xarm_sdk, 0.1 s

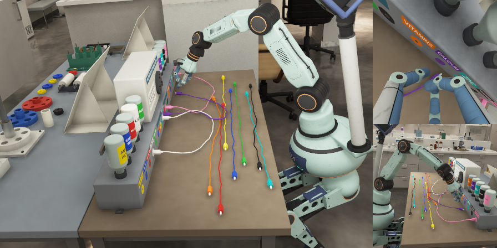R 462 -435 77, 49 -21 -85, -16 -98 15, 18, tips 0 -19 147, -10 -6 127, -17 9 146. Base. Camera 819 1266 767, -19 -86 -47, -96 26 -9
arm.set_servo_cartesian([461.7, -435.0, 77.0, 170.1, -30.9, -4.4])
arm.set_gripper_position(106)
arm.move_thumb(0.0, -19.4, 146.6)
arm.move_index(-10.5, -6.3, 126.7)
arm.move_middle(-16.6, 9.3, 146.3)
base.move(0.0, 0.0, 0.0)

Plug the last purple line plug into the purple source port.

arm.set_servo_cartesian([450.7, -431.2, 83.3, 164.0, -31.3, 5.3])
arm.move_thumb(0.0, -19.6, 146.7)
arm.move_index(-10.3, -6.1, 127.0)
arm.move_middle(-16.3, 9.3, 146.2)
base.move(0.2, -0.1, 0.0)
